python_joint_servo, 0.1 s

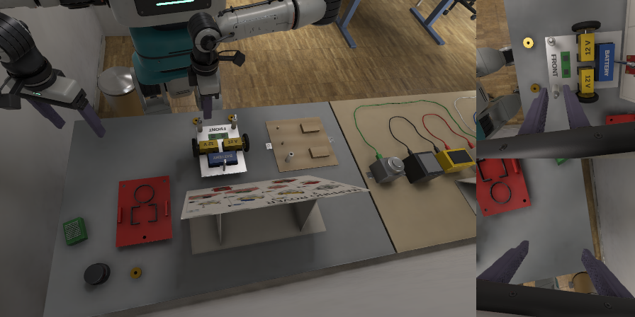R joints 114 78 -102 127 -79 96 -99, 340 -330 183, 0 0 -100, -54 -84 0, 102. L joints 101 17 -95 110 99 -84 -5, 357 14 150, 1 0 -100, 99 -13 1, 29. Torso joints 352. Base. Camera 813 -123 736, -40 25 -88, 37 93 10
right.servo_j([1.982, 1.364, -1.777, 2.211, -1.387, 1.676, -1.726])
right.gripper.move(0.102)
left.servo_j([1.771, 0.302, -1.666, 1.924, 1.733, -1.470, -0.094])
left.gripper.move(0.029)
torso.move(0.352)
base.move(0.000, 0.000, 0.000)

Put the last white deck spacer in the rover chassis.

left.servo_j([1.812, 0.447, -1.672, 1.962, 1.775, -1.493, -0.059])
left.gripper.move(0.033)
